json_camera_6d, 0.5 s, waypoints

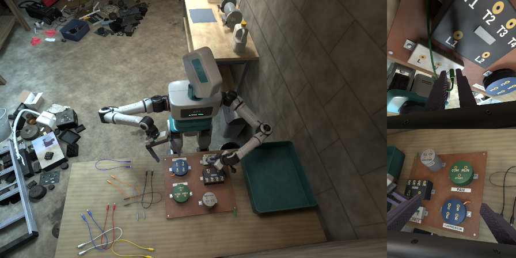R -150 166 1228, 38 76 52, -92 31 23, 128. L 116 221 1429, -45 17 88, -61 65 -44, 20. Base. Camera 1411, 6 -51 -86
{"right": {"position": [-0.150, 0.166, 1.228], "rotation": [-0.014, 0.571, -0.821, -0.924, 0.307, 0.229], "gripper": 0.128}, "left": {"position": [0.116, 0.221, 1.429], "rotation": [0.650, 0.736, 0.189, -0.614, 0.655, -0.440], "gripper": 0.020}, "base": [0.000, 0.000, 0.000]}

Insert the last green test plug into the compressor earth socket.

{"right": {"position": [-0.150, 0.166, 1.228], "rotation": [-0.014, 0.571, -0.821, -0.924, 0.307, 0.229], "gripper": 0.128}, "left": {"position": [0.166, 0.235, 1.347], "rotation": [0.696, 0.717, 0.044, -0.619, 0.630, -0.469], "gripper": 0.020}, "base": [0.000, 0.000, 0.000]}
